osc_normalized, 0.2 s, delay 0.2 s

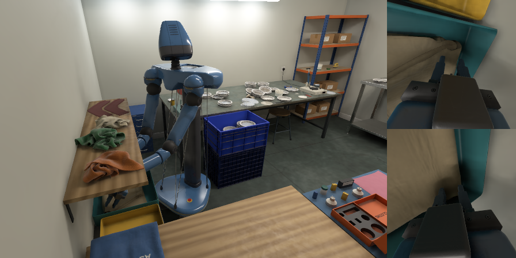R 668 -10 757, 50 -27 -82, 73 -38 57, 32. L 761 165 758, 50 -27 -82, 72 -38 57, 32. Base. Camera 1111 1145 1676, -67 -61 -44, -67 75 -2

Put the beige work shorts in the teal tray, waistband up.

[0.037, -0.021, -0.003, 0.000, 0.000, 0.000, 0.31, 0.038, -0.022, -0.010, 0.000, 0.000, 0.000, 0.32, 0.000, 0.000, 0.000]
